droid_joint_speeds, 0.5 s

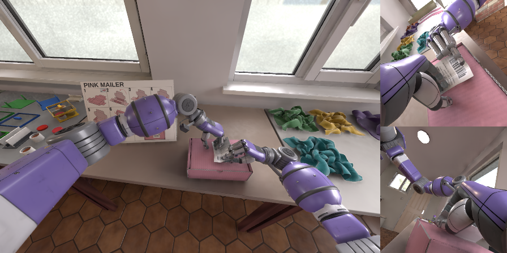R joints 50 33 -27 72 141 -82 -90, 448 -96 900, -12 89 -43, 10 45 89, 0, tips 16 38 123, 17 51 125, 6 45 62, -10 43 56. L joints 92 23 -72 84 88 -63 -31, 507 -48 890, -5 -3 -100, -9 100 -2, 21, tips 15 -29 125, 21 -65 126, 4 -64 125, -12 -65 122. Torso joints 420. Base. Head 6 43. Camera 172 9 1307, 73 7 -68, 10 -100 0

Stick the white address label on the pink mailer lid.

[-0.08, 0.08, 0.00, 0.15, 0.06, 0.06, 0.00, 0.90, -0.002, -0.024, 0.002, -0.002, 0.021, 0.000, 0.000, -0.002, 0.015, 0.000, -0.003, 0.012, 0.00, 0.00, 0.00, 0.00, 0.00, 0.00, 0.00, 0.74, -0.002, -0.001, 0.001, 0.000, 0.000, 0.000, 0.001, -0.002, 0.002, 0.000, 0.000, 0.000, 0.000, 0.000, 0.000, 0.000, 0.00, 0.00]
